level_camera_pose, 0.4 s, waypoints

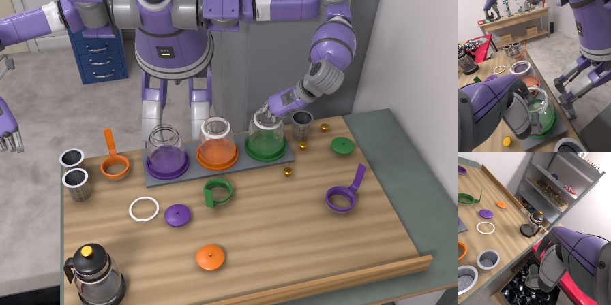R -522 873 814, 1 100 0, 55 -1 -84, 10, tips 18 29 106, 18 63 107, 6 44 74, -10 40 66. L 143 969 1030, 3 93 36, 97 -11 20, 10, tips 18 -30 106, 18 -65 108, 6 -44 74, -10 -40 66. Base. Camera 1125, 0 74 67, 100 0 0
R369718453501600500555499416010t500500500i500500500m500500500r500500500 L536742507503593536597489520010t500500500i500500500m500500500r500500500 B500500500

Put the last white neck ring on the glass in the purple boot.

R392732449500600500553500415009t500501500i500501500m500500501 L545731491497597526591492540010r500500499
